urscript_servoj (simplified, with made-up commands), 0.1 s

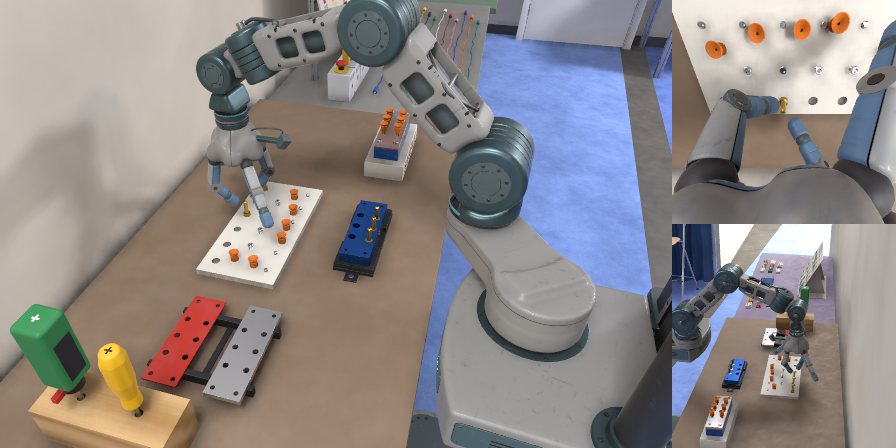R joints 53 -50 38 80 0 63 -52, 615 -156 63, -1 0 -100, 66 75 -1, 23, tips 0 -21 157, 124 0 138, 0 21 157, -124 0 138. Torso joints 581. Base. Camera 164 562 654, 26 -73 -63, -94 -33 -1
servoj([0.9215, -0.8685, 0.6567, 1.4043, 0.0007, 1.0915, -0.9004])
rq_move(219)
set_thumb([0.000, -0.021, 0.157])
set_index([0.124, 0.000, 0.138])
set_middle([0.000, 0.021, 0.157])
set_ring([-0.124, 0.000, 0.138])
set_torso([0.581])
set_base([0.000, 0.000, 0.0000])

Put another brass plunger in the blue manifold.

servoj([0.9257, -0.8745, 0.6730, 1.4201, 0.0029, 1.0515, -0.9004])
set_thumb([0.000, -0.022, 0.157])
set_middle([0.000, 0.022, 0.157])
set_base([0.000, 0.000, 0.0001])
